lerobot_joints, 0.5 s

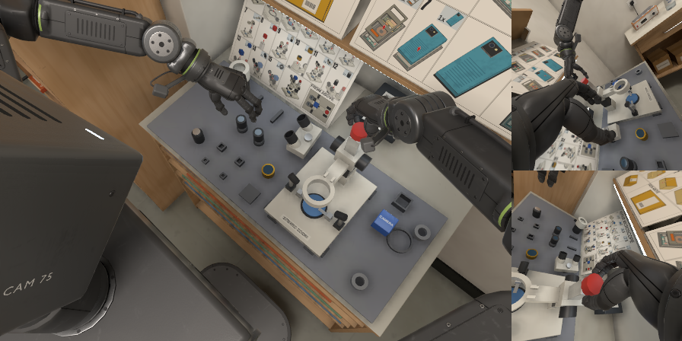R joints 99 28 -117 92 101 -31 -4, 545 -19 252, 0 -1 -100, 45 89 -1, 41, tips 13 12 104, 20 66 105, 6 66 105, -8 33 55, -18 33 50. L joints 106 79 -127 126 117 -26 -47, 404 190 269, 9 -24 -97, -37 89 -26, 59, tips 13 -3 104, 20 -75 106, 5 -75 105, -8 -34 55, -17 -33 50. Torso joints 847. Base. Camera 144 -141 883, 28 32 -91, 68 -73 -5
{"right_j1.pos": 99.3, "right_j2.pos": 28.1, "right_j3.pos": -117.2, "right_j4.pos": 92.2, "right_j5.pos": 100.5, "right_j6.pos": -30.6, "right_j7.pos": -4.3, "right_grip.pos": 51, "right_thumb_x.pos": 12.7, "right_thumb_y.pos": 12.4, "right_thumb_z.pos": 104.5, "right_index_x.pos": 20.0, "right_index_y.pos": 66.1, "right_index_z.pos": 105.2, "right_middle_x.pos": 5.5, "right_middle_y.pos": 66.4, "right_middle_z.pos": 105.3, "right_ring_x.pos": -8.0, "right_ring_y.pos": 33.4, "right_ring_z.pos": 55.5, "right_little_x.pos": -17.6, "right_little_y.pos": 32.7, "right_little_z.pos": 49.7, "left_j1.pos": 106.1, "left_j2.pos": 78.6, "left_j3.pos": -126.7, "left_j4.pos": 126.0, "left_j5.pos": 117.4, "left_j6.pos": -25.8, "left_j7.pos": -46.7, "left_grip.pos": 74, "left_thumb_x.pos": 12.6, "left_thumb_y.pos": -3.2, "left_thumb_z.pos": 104.1, "left_index_x.pos": 20.2, "left_index_y.pos": -74.7, "left_index_z.pos": 105.6, "left_middle_x.pos": 5.1, "left_middle_y.pos": -75.5, "left_middle_z.pos": 105.1, "left_ring_x.pos": -8.0, "left_ring_y.pos": -34.0, "left_ring_z.pos": 55.1, "left_little_x.pos": -17.4, "left_little_y.pos": -33.2, "left_little_z.pos": 49.7, "t1.pos": 847.3, "forward.pos": 0.0, "left.pos": 0.0, "turn_left.pos": 0.0}

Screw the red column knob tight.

{"right_j1.pos": 85.0, "right_j2.pos": 23.1, "right_j3.pos": -96.3, "right_j4.pos": 70.0, "right_j5.pos": 123.2, "right_j6.pos": -63.1, "right_j7.pos": -68.0, "right_grip.pos": 51, "right_thumb_x.pos": 12.5, "right_thumb_y.pos": 12.2, "right_thumb_z.pos": 104.4, "right_index_x.pos": 20.1, "right_index_y.pos": 65.7, "right_index_z.pos": 105.2, "right_middle_x.pos": 5.5, "right_middle_y.pos": 66.5, "right_middle_z.pos": 105.3, "right_ring_x.pos": -8.0, "right_ring_y.pos": 33.4, "right_ring_z.pos": 55.6, "right_little_x.pos": -17.4, "right_little_y.pos": 32.7, "right_little_z.pos": 49.9, "left_j1.pos": 106.2, "left_j2.pos": 78.7, "left_j3.pos": -126.8, "left_j4.pos": 126.1, "left_j5.pos": 117.2, "left_j6.pos": -25.7, "left_j7.pos": -46.6, "left_grip.pos": 74, "left_thumb_x.pos": 12.9, "left_thumb_y.pos": -2.4, "left_thumb_z.pos": 104.3, "left_index_x.pos": 20.2, "left_index_y.pos": -74.6, "left_index_z.pos": 105.6, "left_middle_x.pos": 5.1, "left_middle_y.pos": -75.9, "left_middle_z.pos": 105.1, "left_ring_x.pos": -8.1, "left_ring_y.pos": -34.0, "left_ring_z.pos": 54.7, "left_little_x.pos": -17.8, "left_little_y.pos": -33.2, "left_little_z.pos": 49.3, "t1.pos": 847.5, "forward.pos": 0.0, "left.pos": 0.0, "turn_left.pos": 0.0}
